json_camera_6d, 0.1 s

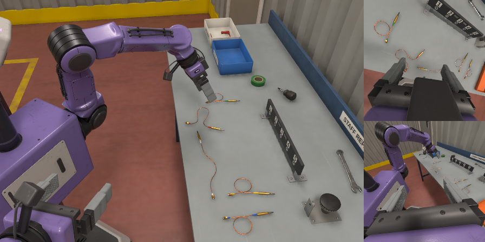R -182 119 544, 23 -38 90, 97 13 -19, 94. L 83 -100 1057, 46 71 53, 29 44 -85, 94. Camera 819, -1 -73 -69
{"right": {"position": [-0.182, 0.119, 0.544], "rotation": [0.046, -0.917, -0.395, 0.973, 0.132, -0.192], "gripper": 0.094}, "left": {"position": [0.083, -0.100, 1.057], "rotation": [0.839, -0.544, -0.002, 0.286, 0.445, -0.849], "gripper": 0.094}}

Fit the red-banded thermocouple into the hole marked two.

{"right": {"position": [-0.182, 0.119, 0.544], "rotation": [0.046, -0.917, -0.396, 0.973, 0.131, -0.192], "gripper": 0.094}, "left": {"position": [0.088, -0.084, 1.077], "rotation": [0.874, -0.448, -0.189, 0.096, 0.541, -0.836], "gripper": 0.094}}
